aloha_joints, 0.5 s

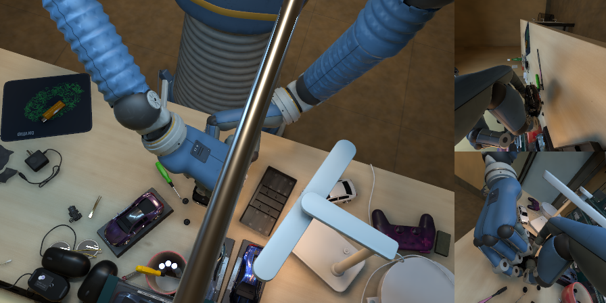R joints 100 1 44 74 -16 -24 -68, 651 137 90, 0 0 -100, 4 100 0, 2, tips 29 54 176, 32 96 179, 11 70 120, -18 65 107. L joints 103 11 7 118 -46 71 -84, 625 141 71, 85 -5 -53, 1 100 -8, 32, tips 27 -37 198, 27 -117 199, 11 -72 101, -19 -69 90. Torso joints 325. Camera 1005 231 993, -44 -8 -90, -31 95 6
[1.804, 0.199, 0.118, 2.054, -0.797, 1.235, -1.468, 0.21, 0.027, -0.037, 0.198, 0.027, -0.117, 0.199, 0.011, -0.072, 0.101, -0.019, -0.069, 0.090, 1.748, 0.018, 0.763, 1.295, -0.283, -0.411, -1.180, 0.02, 0.029, 0.054, 0.176, 0.032, 0.096, 0.179, 0.011, 0.070, 0.120, -0.018, 0.065, 0.107, 0.325]

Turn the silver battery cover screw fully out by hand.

[1.805, 0.199, 0.118, 2.055, -0.796, 1.236, -1.468, 0.11, 0.028, -0.064, 0.191, 0.031, -0.089, 0.193, 0.011, -0.073, 0.101, -0.019, -0.068, 0.090, 1.740, 0.017, 0.761, 1.298, -0.284, -0.404, -1.183, 0.01, 0.030, 0.054, 0.176, 0.032, 0.095, 0.179, 0.011, 0.070, 0.119, -0.018, 0.065, 0.106, 0.325]
